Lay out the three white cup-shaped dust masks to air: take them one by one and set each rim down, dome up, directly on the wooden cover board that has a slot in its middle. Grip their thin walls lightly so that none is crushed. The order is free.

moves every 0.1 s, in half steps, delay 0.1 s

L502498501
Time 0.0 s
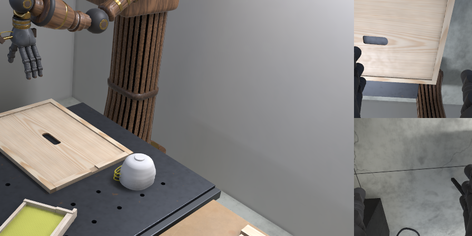C528 R296670707500600500576500435126t500425645i523574647m500574647r477574647e349639768 L386670629500600500424500565126t500576645i523426647m500426647r477426647e439639691

R502498501 L514502496498498501500
L536508486493494502500t500499500i500501500m500501500r500501500
R502498501 L562514475489490503500
L580518466484488504500
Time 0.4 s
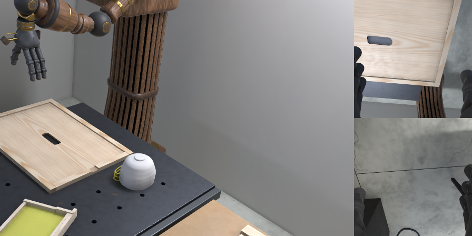C528 R296670707500600500576500435126t500425645i523574647m500574647r477574647e350639768 L391671627499600496422502563126t500575645i523427647m500427647r477427647e442642691

L590520460482488505500t500499500i500501500m500501500r500501500
L594522460482486505500
L594522460482484505500t500497501i500501500m500501500r500501500
L594522460480486504500t500499500
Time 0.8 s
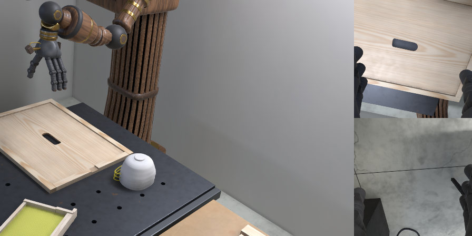C528 R297670707500600500576500435126t500425645i523574647m500574647r477574647e349639768 L411676618496598483416507554126t500574645i523428647m500428647r477428647e458653690

L594522458480486504500t500498501i500501501m500501501r500501501
L596522458482484505500t500500499i500501500m500501500r500501500
L596522460482484505500t500498500
L594522460482486505500t500494502i500503501m500503501r500503501
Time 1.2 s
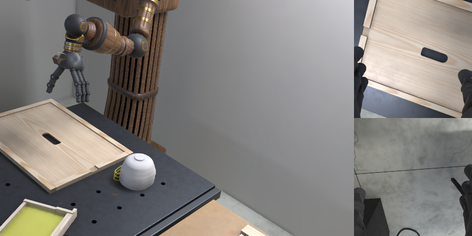C528 R297670707500600500576500435126t500425645i523574647m500574647r477574647e349639768 L432681608496595468410510542125t500572645i523429647m500429647r477429647e480659690

L594522460480486504500t500498501i500501500m500501500r500501500
L594522460479486506500t500495502i500502501m500502501r500502501
L594524460481486507500t500501500i500499500m500499500r500499500
L594522458482484505500t500496501i500502501m500502501r500502501
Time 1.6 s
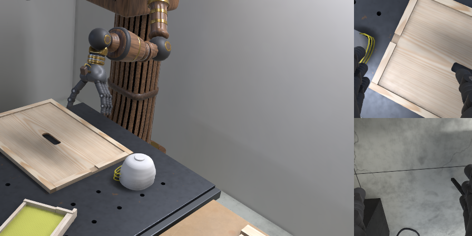C528 R297670707500600500576500435126t500425645i523574647m500574647r477574647e349639768 L453686599496588454405512530120t500568647i523431648m500431648r477431648e503659691

L594522458480484504500t500501500i500499500m500499500r500499500
L594522460480486504500t500493502i500504501m500504501r500504501
L594524460480486504500t500502499i500498499m500498499r500498499
R501498502 L593522462480486504500t500494501i500502501m500502501r500502501
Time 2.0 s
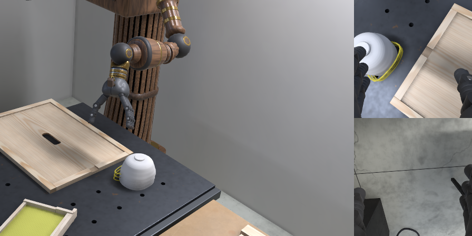C528 R297670706500600500576500435126t500425645i523574647m500574647r477574647e349639768 L475691589499581441402512517116t500566648i523432648m500432648r477432648e523653693

L588520464482486505500t500504497i500500498m500500498r500500498
L576518465484488505500t500498500i500502500m500502500r500502500
L562516469486490504500t500488502i500506501m500506501r500506501
L549514475489492503500t500499500i500499500m500499500r500499500
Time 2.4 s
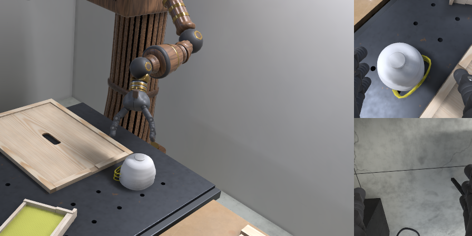C528 R297670707500600500576500435126t500425645i523574647m500574647r477574647e349639768 L493696580502572431401509506115t500566647i523433648m500433648r477433648e534647695

L534508485492494500500t500506498i500498499m500498499r500498499
L516502496
hold
L503498503
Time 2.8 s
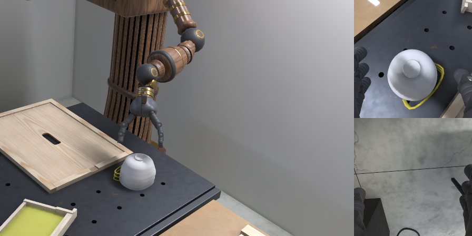C528 R297670707500600500576500435126t500425645i523574647m500574647r477574647e349639768 L499697577504569428400509503117t500568646i523432647m500432647r477432647e536646695

hold
L500500500t500500499
L502512494t500497500
L504530489
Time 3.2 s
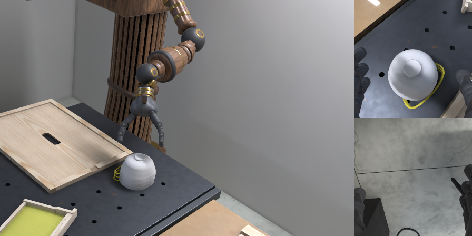C528 R297670707500600500576500435126t500425645i523574647m500574647r477574647e349639768 L499698577505569428400509503119t500568645i523432647m500432647r477432647e536646695

L503548482t500499500
L505560476t500499500i500501500m500501500r500501500
L505560478t500498500i500504500m500504500r500504500
R500500500 L503554484
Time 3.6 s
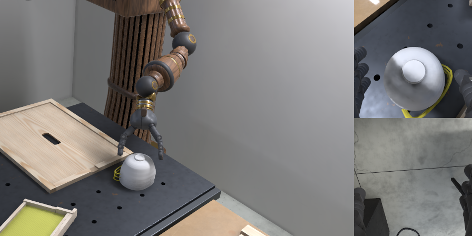C528 R297670707500600500576500435126t500425645i523574647m500574647r477574647e349639768 L500709573505569428400509503116t500566645i523433647m500433647r477433647e528651694

L503544490t500498500i500504500m500504500r500504500
L502532494t500501500i500499500m500499500r500499500
L501518498t500499500i500499500m500499500r500499500
L501506498t500501500i500500499m500500499r500500499
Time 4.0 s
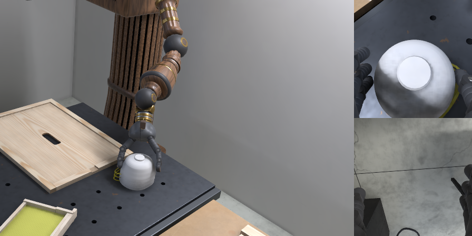C528 R297670706500600500576500435126t500425645i523574647m500574647r477574647e349639768 L501718571505569428400509503112t500565645i523436647m500436647r477436647e520654693

Lt500499500i500501500m500501500r500501500
R501498502 Li500501500m500501500r500501500
L501498502t500498500
L502500501i500501500m500501500r500501500
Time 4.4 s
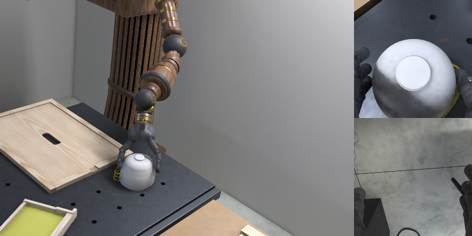C528 R297670707500600500576500435126t500425645i523574647m500574647r477574647e350639768 L501719571505569428400509503110t500564646i523437647m500437647r477437647e519655692

Lt500499500
R501500498 Li500501500m500501500r500501500
Li500501500m500501500r500501500
R501498502 Lt500499500
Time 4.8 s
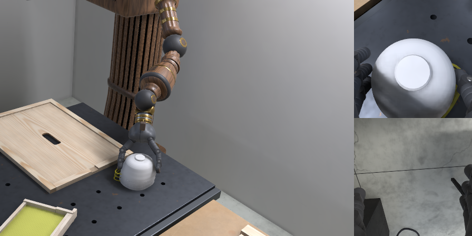C528 R297670706500600500576500435126t500425645i523574647m500574647r477574647e350639768 L501719570505569428400509502108t500563646i523437647m500437647r477437647e519655692

R501498504 L498498501i500501500m500501500r500501500
hold
L500498500t500499500i500501500m500501500r500501500
hold
hold
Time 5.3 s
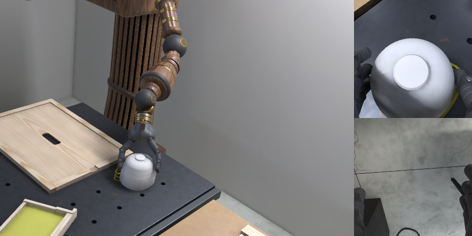C528 R297670707500600500576500435126t500425645i523574647m500574647r477574647e350640768 L501719571505569428400509502106t500562646i523438647m500439647r477438647e519655692

Lt500499500i500501500m500501500r500501500
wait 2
Lt500499500i500501500m500501500
Lr500502500
hold
Lt500499500
Lt500498500i500501500m500501500
L502496501
L502486501
L499472502r500502500
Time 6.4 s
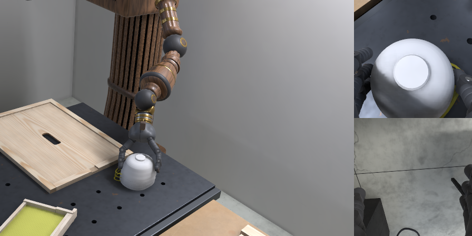C528 R296670707500600500576500435126t500425645i523574647m500574647r477574647e349640768 L501718570505569428400509502103t500561645i523441647m500440647r477439646e520654692

L501456502
L501444502m500501500
L498442501i500501500
L496450499
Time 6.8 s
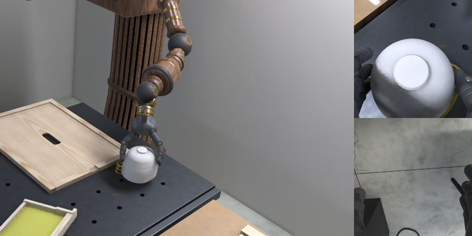C528 R297670707500600500576500435126t500425645i523574647m500574647r477574647e350640768 L501710571505569428400509502103t500561645i523441647m500441647r477439646e525652693

L497470497
hold
hold
hold
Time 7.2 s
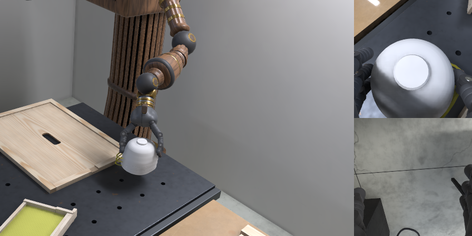C528 R296670707500600500576500435126t500425645i523574647m500574647r477574647e349640768 L500703571505569428400509503103t500561645i523441647m500441647r477439646e528650692

R502498499 L505498504
hold
L502514501
L500536500
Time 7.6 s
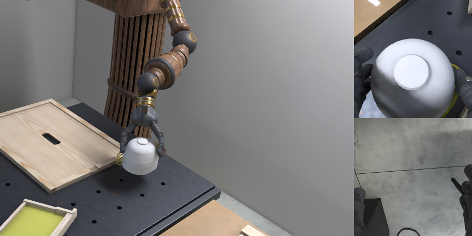C528 R297670707500600500576500435126t500425645i523574647m500574647r477574647e349639768 L501703571505569428400509502103t500561645i523441647m500441647r477439646e528649692

L500548500
L500552500
L500546500
L499536502t500498500r500503501
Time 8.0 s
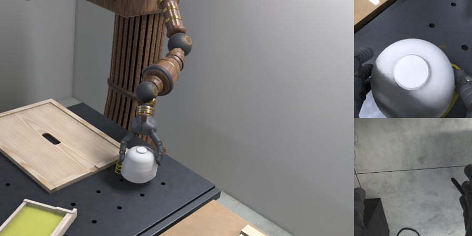C528 R297670706500600500576500435126t500425645i523574647m500574647r477574647e349639768 L501713570505569428400509503103t500561645i523441647m500441647r477439646e523653693

L499520502t500499500r500501500
L500508500t500501500m500499500r500499500
L502502501t500502500i500498500m500498500r500498500
Lt500503500i500496500m500497500r500497500
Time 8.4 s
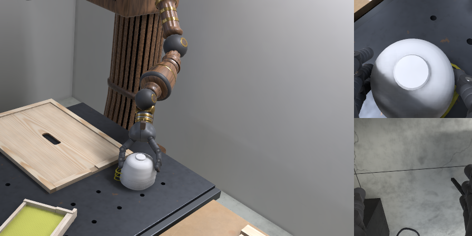C528 R297670706500600500576500435126t500425645i523574647m500574647r477574647e350639768 L501718570505569428400509503104t500562645i523441647m500440647r477439646e519655692

Lt500504500i500495500m500496500r500496500
Lt500504500i500494500m500495500r500496500
Lt500503500i500496500
L501498502r500499500
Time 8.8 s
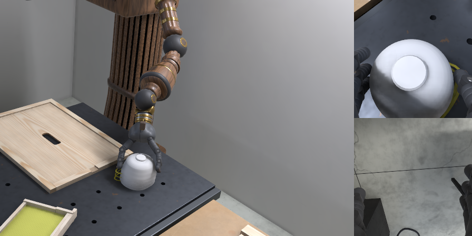C528 R296670707500600500576500435126t500425645i523574647m500574647r477574647e350639768 L501719570504569428400509503112t500566645i523436647m500436647r477435646e519655692

L502500501t500499500i500502500m500502500r500503500
R501500498 L504500499t500498500
L504498499
L502496501
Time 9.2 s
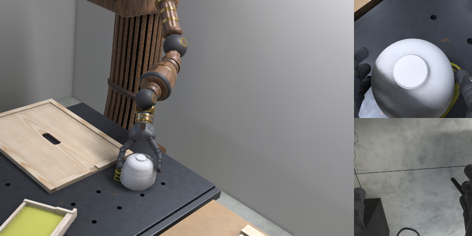C528 R297670706500600500576500435126t500425645i523574647m500574647r477574647e350639768 L501718571505569428400509502112t500566645i523436647m500436647r477436646e520654692

hold
hold
R499500504 Lt500498500i500502500m500502500r500502500
L498500499t500499500i500501500m500501500
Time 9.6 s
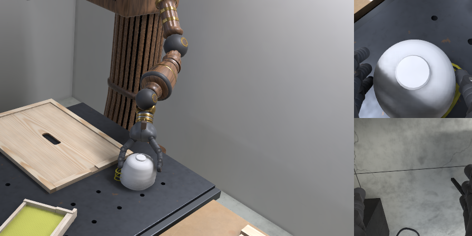C528 R297670706500600500576500435126t500425645i523574647m500574647r477574647e350639768 L501718571505569428400509502111t500565645i523436647m500437647r477437646e520654692

Lt500498500i500502500m500501500
Lm500501500r500502500
Lt500501500i500499500m500499500r500501500
Lt500500499i500500499m500501500r500500501
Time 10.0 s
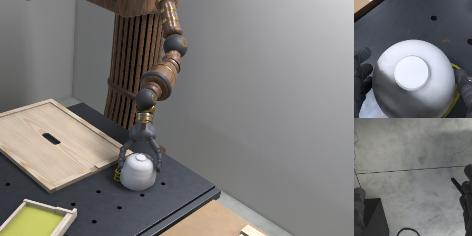C528 R296670707500600500576500435126t500425645i523574647m500574647r477574647e349640768 L501718570505569428400509502108t500563645i523438647m500438647r477439646e520654692

Lt500499500i500501500r500499500
Lt500499500i500501500m500501500
hold
Li500501500r500501500
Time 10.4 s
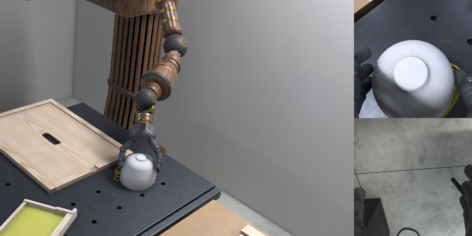C528 R296670707500600500576500435126t500425645i523574647m500574647r477574647e349640768 L501718570505569428400509502107t500563645i523439646m500439647r477438646e520654692

L501498502t500498500i500502500m500501500
hold
R499498502 Lt500497500m500501500r500502500
Lm500501500
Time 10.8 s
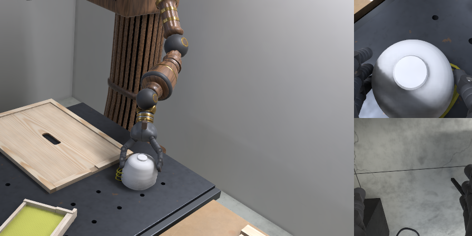C528 R297670707500600500576500435126t500425645i523574647m500574647r477574647e350640768 L502718571505569428400509502105t500562645i523440646m500439647r477439646e520654693

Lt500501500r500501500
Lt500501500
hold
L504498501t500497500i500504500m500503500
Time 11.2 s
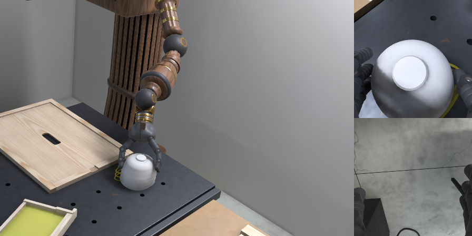C528 R296670707500600500576500435126t500425645i523574647m500574647r477574647e349639768 L501718570505569428400509503104t500562645i523440646m500440647r477439646e520654692

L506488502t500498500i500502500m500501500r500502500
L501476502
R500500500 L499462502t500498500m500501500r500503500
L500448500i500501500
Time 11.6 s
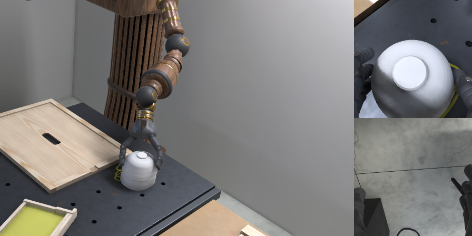C528 R297670707500600500576500435126t500425645i523574647m500574647r477574647e350640768 L501715571505569428400509502102t500561645i523443646m500441647r477440646e522654693

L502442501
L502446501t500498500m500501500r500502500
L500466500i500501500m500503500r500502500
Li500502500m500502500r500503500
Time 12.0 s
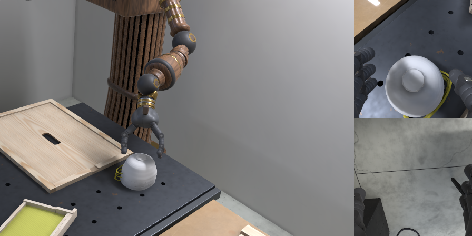C528 R297670707500600500576500435126t500425645i523574647m500574647r477574647e349639768 L501703571505569428400509502099t500559645i523443646m500442647r477443646e528650692

Li500503500
Lt500499500i500502500m500501500
R501498502 L501498502t500501500i500498500m500499500r500499500
R502498499 L504502501t500507500i500492500m500494500r500492500
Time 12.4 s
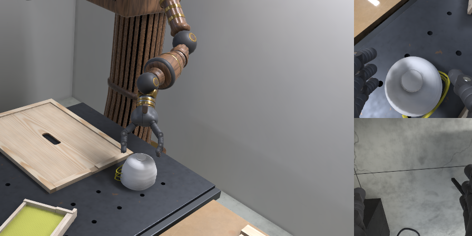C528 R296670707500600500576500435126t500425645i523574647m500574647r477574647e350639768 L501703571504569428400509503096t500558645i523445646m500444646r477445646e528649692

L502510499
L502522499t500505500m500495500
L502530501i500498500r500498500
R499500502 L501534502
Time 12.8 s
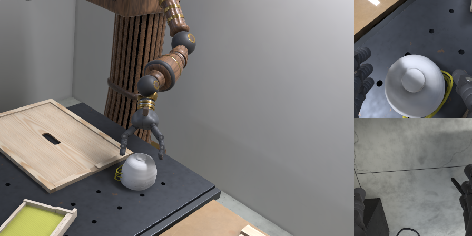C528 R297670706500600500576500435126t500425645i523574647m500574647r477574647e350639768 L502706570505569428400509502108t500564645i523438646m500438647r477438646e527650692

L499536502t500499500i500501500m500501500r500502500
L498536499t500496500m500501500
L498534499
L500526500t500497500i500504500m500504500r500503500
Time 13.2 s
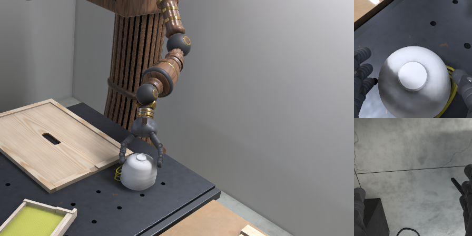C528 R297670707500600500576500435126t500425645i523574647m500574647r477574647e350640768 L501714571505569428400509502106t500562645i523438646m500438647r477439646e523653692

L500518500t500500501i500501500m500501500
L503510503i500501500
R501496502 L503504503t500499500i500501500m500500501
Lm500501500
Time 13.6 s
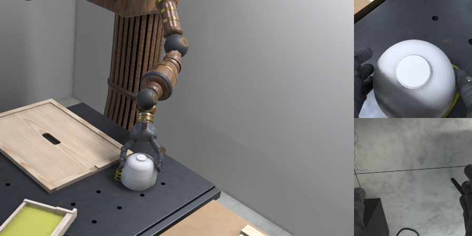C528 R297670707500600500576500435126t500425645i523574647m500574647r477574647e350639768 L502718571505569428400509502105t500562645i523440646m500439647r477441646e520654693

R498500501 L497500497m500501500r500501501
hold
L498500499r500503501
hold
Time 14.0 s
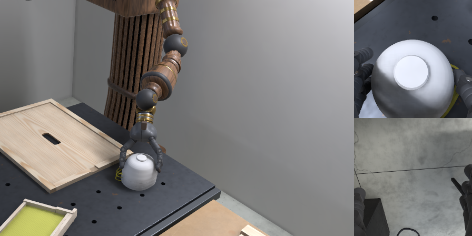C528 R296670707500600500576500435126t500425645i523574647m500574647r477574647e349640768 L502718570505569428400509503103t500561645i523441646m500440647r477440646e520654692

L501496502r500503500
L502492501
R501500498 L502482501
L502468501
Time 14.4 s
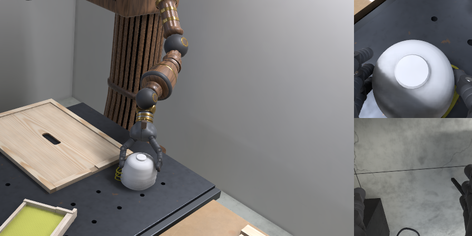C528 R297670707500600500576500435126t500425645i523574647m500574647r477574647e349640768 L502717570505569428400509502103t500561645i523441646m500440647r477441646e520654692

L500456500
L499450502
L501452502t500498501m500501500
R501498502 L502458501
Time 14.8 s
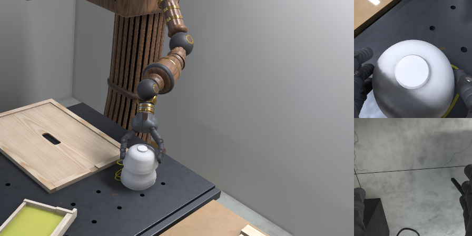C528 R296670706500600500576500435126t500425645i523574647m500574647r477574647e349639768 L501708570505569428400509502103t500561645i523441646m500440647r477441646e525651692

R501498502 L502470501i500501501
L502486501
R501500496 L502498501i500501500
hold
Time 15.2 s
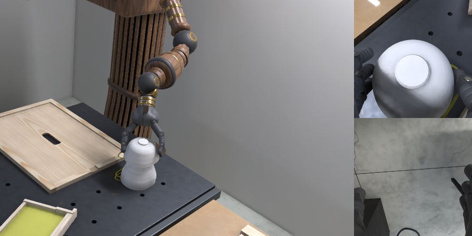C528 R297670707500600500576500435126t500425645i523574647m500574647r477574647e350639768 L501702571505569428400509502102t500561645i523442647m500441647r477441646e528649692

Lt500499500
L500498500
L497498503t500498500r500503500
L480498517499502502500
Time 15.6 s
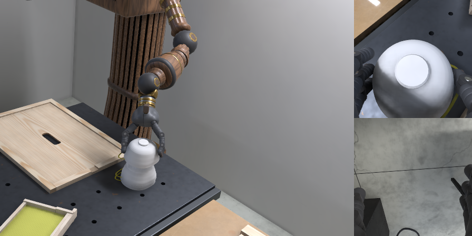C528 R297670706500600500576500435126t500425645i523574647m500574647r477574647e350639768 L502703570505569428400509502102t500561645i523442647m500441647r477441646e529649692

L461496532500506500500i500501500m500501500
R499498502 L444494546500508500500t500498500
L431494556500508500500r500503501
R499498502 L424498563500510500500t500497500m500501500
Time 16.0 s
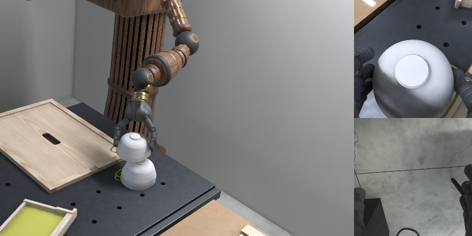C528 R297670706500600500576500435126t500425645i523574647m500574647r477574647e350639768 L492702579501569428401509506101t500560645i523443647m500442647r477441646e531651696

R499500502 L418502563500510500500
L419506561502510501500
L421510561502512501500
R500500500 L422514564500512500500
